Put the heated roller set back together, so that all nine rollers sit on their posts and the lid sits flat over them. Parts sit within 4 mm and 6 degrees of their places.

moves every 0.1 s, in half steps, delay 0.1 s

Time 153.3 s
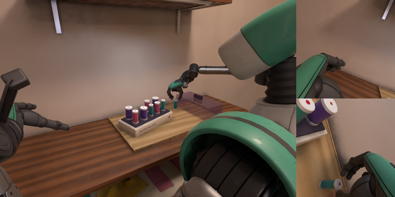C520 R542594497516593532410500544027t515526623i523568625m506569625r490540565l479539559e635542442 L437548345526549583588523459096t515512623i521394624m504394625r487393622l472396602e485605282

R500524500t500497501i500502501m500501501r500500501
R498512499t500504500i500498500m500498499
Rt500498500i500501500m500501500
hold
hold
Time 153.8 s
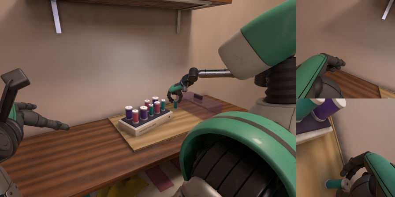C520 R542597497516593532410500544027t515526624i524568625m506569625r490540566l479539559e635543442 L437548345526549583588523459096t515512623i521394624m504394625r487393622l472396602e485605282

hold
Rt500504500i500495500m500495500
Rt500508500i500491500
Rt500504500i500496500m500495500
Rt500503500i500495500m500495500
Rt500503500m500496500
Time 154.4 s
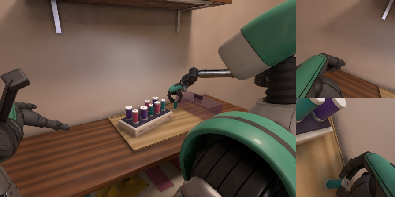C520 R542597497516593532410500543018t515530624i524563625m506564625r490540566l479539559e635543442 L437548345526549583588523459096t515512623i521394624m504394625r487393622l472396602e485605282

hold
Rt500501500i500499500
Rt500506498i499497499m500496498r500500499l500501499
Rt501511496i499495498m500494497r500500497l500500497
Rt501513496i499494498m500493497l501500497
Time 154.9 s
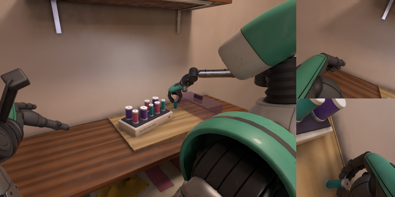C520 R542597497515593532410500543016t515530624i524561625m506562626r490540566l479539559e635543442 L437548345526549583588523459096t515512623i521394624m504394625r487393622l472396602e485605282

R500492500t501513496i499494498r500500497l501500497
R500478500t500512497m499493498r500500497l501501498e502484497
R501454498l500500498
R501430498r500500497l500500498
R492416490497498500500
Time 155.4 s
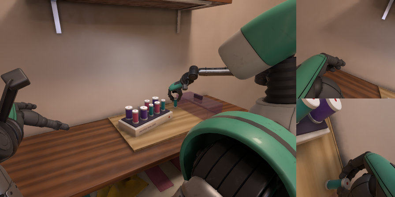C520 R542593497515593533410500543013t516532624i524561625m506561625r490540561l479540555e635541441 L437548345526549583588523459096t515512623i521394624m504394625r487393622l472396602e485605282

R474408477497496500500r500501497l500501498
R456416462497494500500
R440430446497492500500e458464497
R430446436497490500500r500501498l500501499
R423458432497490500500
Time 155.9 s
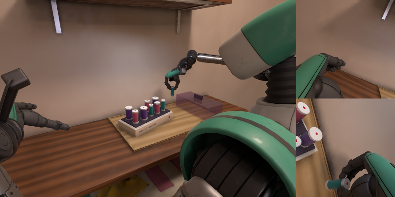C520 R532572489513594531408500539013t516532624i523560625m506561625r490541558l479540552e627532441 L437548345526549583588523459096t515512623i521394624m504394625r487393622l472396602e485605282

R420468429496488502500
R421476428496488502500r499501499l500501499
R421482428496488502500e440482492
R418484428498488503500e439482489
R418488428496488502500e434484486
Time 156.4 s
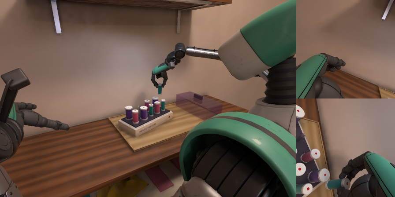C520 R513565473510595530405500531013t516532624i523560625m506561625r490542556l478542551e615529440 L437548345526549583588523459096t515512623i521394624m504394625r487393622l472396602e485605282

R420492427496488502500e434486483
R424500430496488502500
R429498438498490503500
R444504451498492503500
R462506466
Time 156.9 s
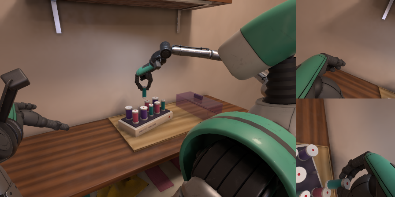C520 R493564456505596527402499521013t516532624i523561625m506561625r490542556l478542551e599526437 L437548345526549583588523459096t515512623i521394624m504394625r487393622l472396602e485605282

R481506482499498502500
R493502493
Rt499512496r500501500
hold
hold
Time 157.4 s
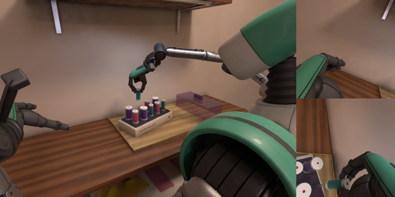C520 R487565451504596527402498519013t515532624i523560625m506561625r490543556l478542551e594527435 L437548345526549583588523459096t515512623i521394624m504394625r487393622l472396602e485605282

R500514500502498497500
R497526500503498495500
R497536500502500494500
R500536500
R500540500e505508503
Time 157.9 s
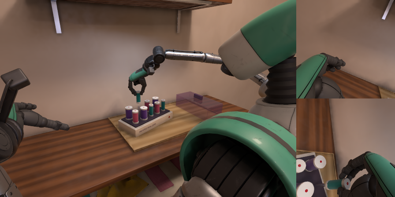C520 R487569451506596528402501518013t515532624i523560625m506561625r490543556l478542551e593528435 L437548345526549583588523459096t515512623i521394624m504394625r487393622l472396602e485605282

R500544500
R500548500
R500550500
R502542501
R502532501
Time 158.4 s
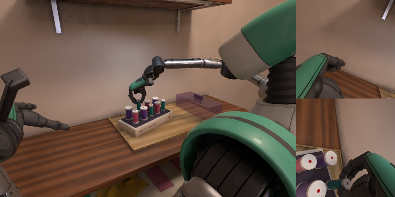C520 R487582451507596528402502518013t515532624i523560625m506561625r490543556l478542551e593533437 L437548345526549583588523459096t515512623i521394624m504394625r487393622l472396602e485605282

R501516498
hold
hold
hold
Rt500506498i500497499m500496498
Rt501500500i500499500m500499500
